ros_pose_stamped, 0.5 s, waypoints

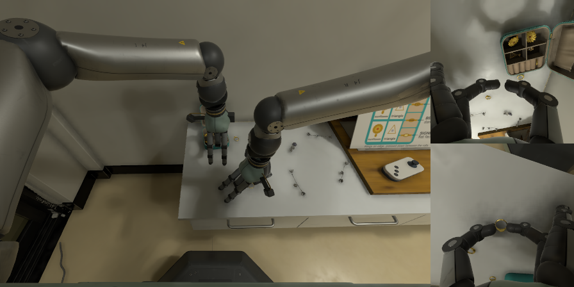R 419 -117 12, -1 0 -100, -35 94 0, 15, tips 0 -19 129, 23 93 137, 0 14 130, -23 96 135. L 567 -21 83, 12 -14 -98, 98 -14 14, 6, tips 0 13 129, 23 -98 132, 0 -11 130, -23 -99 132. Base. Head 0 50. Camera 131 0 579, 64 0 -77, 0 -100 0
right_pose: {position: {x: 0.4194, y: -0.1168, z: 0.0122}, orientation: {x: 0.178, y: -0.984, z: -0.001, w: 0.003}}
right_gripper: {position: 0.0154}
right_thumb: {thumb_x: 0.0000, thumb_y: -0.0191, thumb_z: 0.1286}
right_index: {index_x: 0.0230, index_y: 0.0932, index_z: 0.1370}
right_middle: {middle_x: 0.0000, middle_y: 0.0140, middle_z: 0.1302}
right_ring: {ring_x: -0.0230, ring_y: 0.0959, ring_z: 0.1350}
left_pose: {position: {x: 0.5672, y: -0.0214, z: 0.0826}, orientation: {x: 0.753, y: 0.651, z: 0.001, w: 0.090}}
left_gripper: {position: 0.0064}
left_thumb: {thumb_x: 0.0000, thumb_y: 0.0132, thumb_z: 0.1288}
left_index: {index_x: 0.0230, index_y: -0.0984, index_z: 0.1325}
left_middle: {middle_x: 0.0000, middle_y: -0.0110, middle_z: 0.1301}
left_ring: {ring_x: -0.0230, ring_y: -0.0992, ring_z: 0.1321}
base: {forward: 0.0000, left: 0.0000, turn_left: 0.000}
head: {pan: 0.001, tilt: 0.874}

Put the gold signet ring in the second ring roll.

right_pose: {position: {x: 0.4296, y: -0.1000, z: 0.0504}, orientation: {x: 0.382, y: -0.918, z: -0.108, w: 0.022}}
right_gripper: {position: 0.0005}
right_thumb: {thumb_x: 0.0000, thumb_y: -0.0180, thumb_z: 0.1280}
right_index: {index_x: 0.0230, index_y: 0.0903, index_z: 0.1381}
right_middle: {middle_x: 0.0000, middle_y: 0.0121, middle_z: 0.1290}
right_ring: {ring_x: -0.0230, ring_y: 0.0965, ring_z: 0.1345}
left_pose: {position: {x: 0.4840, y: 0.0011, z: 0.1340}, orientation: {x: 0.886, y: 0.374, z: 0.065, w: 0.265}}
left_gripper: {position: 0.0127}
left_thumb: {thumb_x: 0.0000, thumb_y: 0.0157, thumb_z: 0.1294}
left_index: {index_x: 0.0230, index_y: -0.1023, index_z: 0.1294}
left_middle: {middle_x: 0.0000, middle_y: -0.0140, middle_z: 0.1307}
left_ring: {ring_x: -0.0230, ring_y: -0.1024, ring_z: 0.1294}
base: {forward: -0.0002, left: -0.0001, turn_left: 0.000}
head: {pan: -0.001, tilt: 0.874}
